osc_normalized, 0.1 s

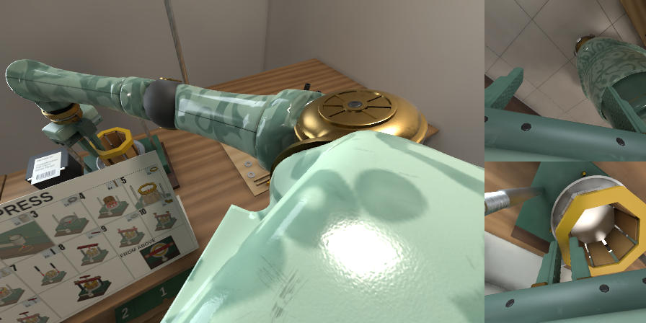R 637 -221 988, 0 0 -100, 16 -99 0, 14. L 154 336 781, -1 0 -100, 0 -100 0, 110. Base. Head -63 51. Camera 88 -68 1408, 29 -57 -77, -89 -46 0

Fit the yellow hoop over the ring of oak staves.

[0.000, 0.000, 0.000, 0.000, 0.000, 0.000, 1.00, 0.000, 0.000, 0.000, 0.000, 0.000, 0.000, -1.00, 0.000, 0.000, 0.000, 0.000, 0.000]
